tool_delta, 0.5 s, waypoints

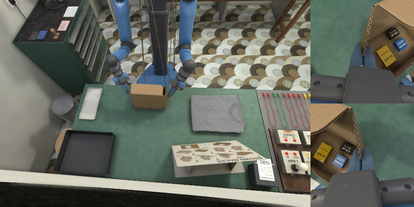R -237 928 550, 36 71 -61, -86 0 -51, 6. L 40 928 518, -52 71 -47, -67 0 74, 6. Base. Camera 1088, -5 90 44, 100 6 0

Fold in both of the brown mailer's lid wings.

R503482503473500527494 L503521504530500471494 B500500500
